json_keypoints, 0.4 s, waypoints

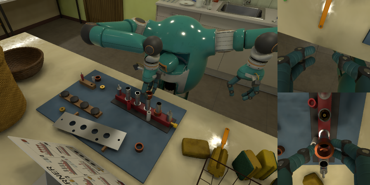R 399 -60 150, 0 0 -100, -97 22 0, 28, tips 0 -23 145, 12 21 146, -12 22 146. L 319 314 190, 0 0 -100, 3 -100 0, 32, tips 0 25 145, 12 -24 147, -12 -24 147. Base. Camera 970 66 683, -71 -21 -67, -31 95 2
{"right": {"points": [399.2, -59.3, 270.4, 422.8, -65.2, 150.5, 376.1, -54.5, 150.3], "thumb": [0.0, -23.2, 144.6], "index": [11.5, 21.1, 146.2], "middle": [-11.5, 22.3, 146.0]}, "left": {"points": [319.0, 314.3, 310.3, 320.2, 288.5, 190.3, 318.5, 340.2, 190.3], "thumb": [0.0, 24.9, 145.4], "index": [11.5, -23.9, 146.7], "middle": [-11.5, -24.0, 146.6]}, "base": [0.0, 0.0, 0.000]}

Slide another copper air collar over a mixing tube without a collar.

{"right": {"points": [399.3, -59.3, 240.9, 415.9, -63.5, 121.0, 383.3, -56.0, 120.9], "thumb": [0.0, -11.7, 140.7], "index": [11.5, 11.6, 143.5], "middle": [-11.5, 13.5, 143.3]}, "left": {"points": [318.9, 314.4, 310.4, 320.1, 288.3, 190.4, 318.4, 340.4, 190.4], "thumb": [0.0, 25.0, 145.4], "index": [11.5, -24.3, 146.6], "middle": [-11.5, -23.8, 146.5]}, "base": [0.0, 0.2, 0.000]}
